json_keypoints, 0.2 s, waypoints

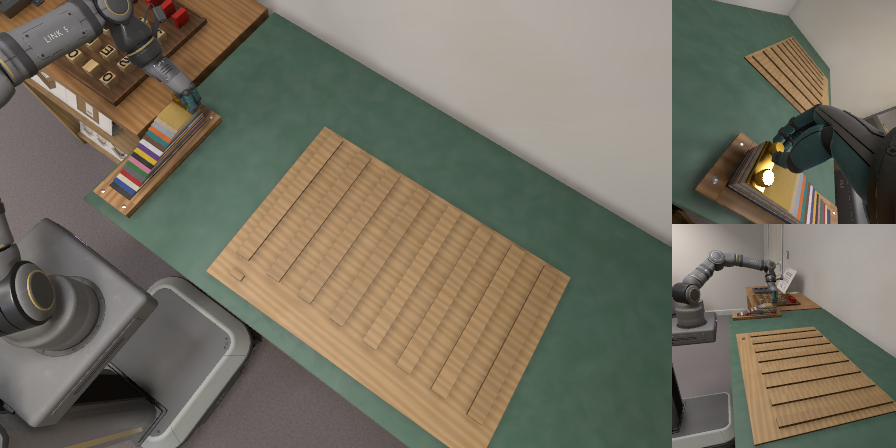R 529 84 945, 1 0 -100, -8 -100 0, 7, tips 8 29 103, 19 49 105, 3 49 105. Base. Camera 245 -458 1702, 30 17 -94, 58 -82 4
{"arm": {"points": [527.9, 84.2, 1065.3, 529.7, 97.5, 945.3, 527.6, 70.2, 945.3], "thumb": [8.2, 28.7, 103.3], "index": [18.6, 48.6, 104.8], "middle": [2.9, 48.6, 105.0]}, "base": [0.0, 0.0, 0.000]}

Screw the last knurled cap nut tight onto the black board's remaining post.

{"arm": {"points": [528.3, 82.2, 1064.6, 532.1, 91.2, 944.5, 523.8, 72.9, 944.6], "thumb": [16.7, 46.1, 96.8], "index": [17.0, 38.3, 100.7], "middle": [3.9, 42.1, 102.0]}}
